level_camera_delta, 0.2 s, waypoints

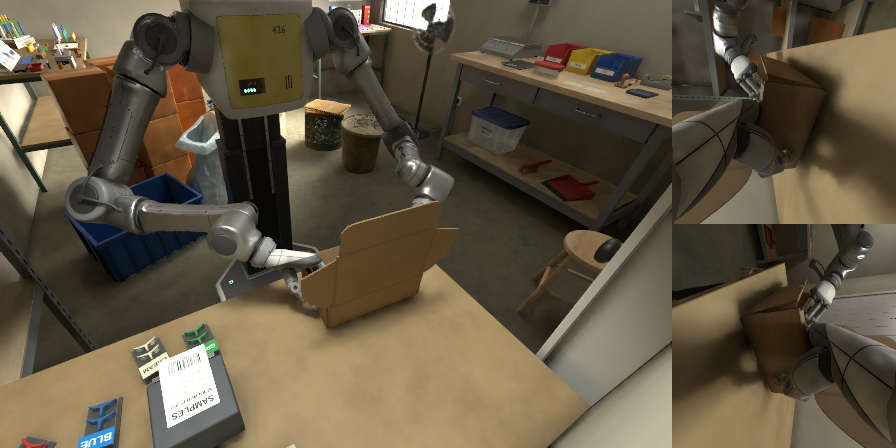R -21 577 441, 43 69 -59, 86 -10 51, 3, tips 18 46 132, 21 65 135, 6 65 134, -11 66 131. L 194 578 538, 17 68 -71, 94 9 32, 3, tips 18 -46 132, 22 -65 134, 6 -65 134, -11 -66 131. Base. Camera 618, 2 63 78, 100 -3 0

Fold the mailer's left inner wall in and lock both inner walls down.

R501500501500501500497t504534480i501476489m500490495r500495498 L501500500500500501497t504466480i500521491m500509496r500505498 B501485513
